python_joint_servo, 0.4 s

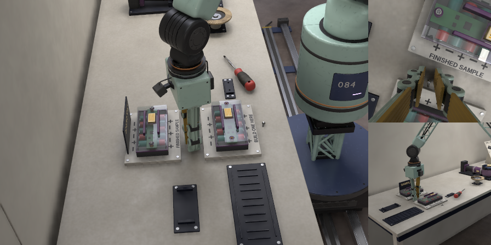R joints 50 36 108 0 36 -153, 500 -555 24, 0 0 -100, -97 -23 0, 20. Torso joints 39. Camera 1418 -556 933, -74 -1 -68, 4 100 -6
arm.servo_j([0.867, 0.625, 1.893, -0.003, 0.625, -2.665])
arm.gripper.move(0.020)
torso.move(0.039)

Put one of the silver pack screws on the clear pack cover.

arm.servo_j([0.867, 0.626, 1.895, -0.002, 0.623, -2.666])
arm.gripper.move(0.012)
